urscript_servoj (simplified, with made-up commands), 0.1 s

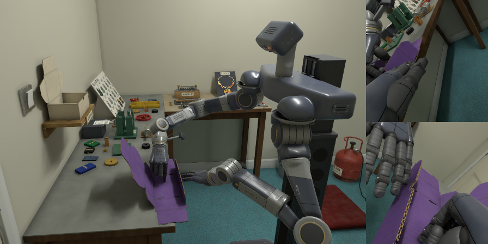R joints 40 68 -90 81 113 -55 -63, 482 -26 814, 1 25 -97, 2 97 26, 0, tips 21 44 80, 17 46 124, 6 44 75, -10 40 66, -23 39 60. L joints 82 46 -114 127 52 -53 -13, 330 58 798, 10 -18 -98, -48 85 -20, 29, tips 56 -104 74, 27 -144 97, 5 -153 102, -18 -145 98, -37 -121 89. Torso joints 488. Base. Camera 492 1001 1466, -8 -93 -36, -100 9 0
right: servoj([0.6906, 1.1905, -1.5748, 1.4080, 1.9702, -0.9543, -1.0986])
right: rq_move(255)
right: set_thumb([0.021, 0.044, 0.080])
right: set_index([0.017, 0.046, 0.124])
right: set_middle([0.006, 0.044, 0.075])
right: set_ring([-0.010, 0.040, 0.066])
right: set_little([-0.023, 0.039, 0.060])
left: servoj([1.4348, 0.8063, -1.9915, 2.2219, 0.9124, -0.9218, -0.2286])
left: rq_move(177)
left: set_thumb([0.056, -0.104, 0.074])
left: set_index([0.027, -0.144, 0.097])
left: set_middle([0.005, -0.153, 0.102])
left: set_ring([-0.018, -0.145, 0.098])
left: set_little([-0.037, -0.121, 0.089])
set_torso([0.488])
set_base([0.000, 0.000, 0.0000])

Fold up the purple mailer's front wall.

right: servoj([0.6834, 1.1788, -1.5877, 1.3945, 1.9587, -0.9504, -1.1084])
right: set_thumb([0.022, 0.044, 0.081])
right: set_index([0.016, 0.051, 0.126])
right: set_ring([-0.010, 0.041, 0.066])
left: servoj([1.3530, 0.8016, -1.8939, 2.1175, 0.9813, -0.9131, -0.2833])
left: rq_move(178)
left: set_thumb([0.055, -0.104, 0.074])
left: set_ring([-0.018, -0.145, 0.097])
left: set_little([-0.042, -0.125, 0.082])
set_base([0.000, 0.000, 0.0002])
